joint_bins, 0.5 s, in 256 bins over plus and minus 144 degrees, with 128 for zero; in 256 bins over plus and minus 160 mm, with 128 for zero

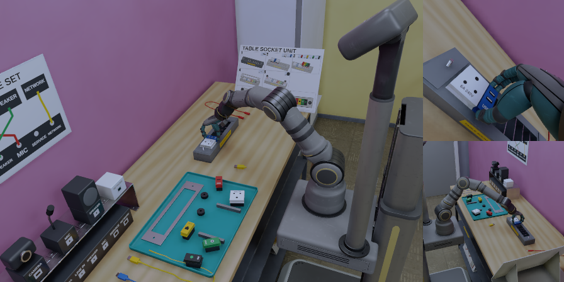R joints -7 33 -41 91 60 40 -63, 566 -165 57, 0 0 -100, 100 0 0, 46, tips 13 10 105, 18 68 105, 3 69 105. Torso joints 444. Base. Camera -57 965 900, 40 -73 -56, -90 -43 -10

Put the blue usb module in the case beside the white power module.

125 120 127 133 125 134 119 192 128 121 128 128 134 128 128 133 128 128 128 128 128
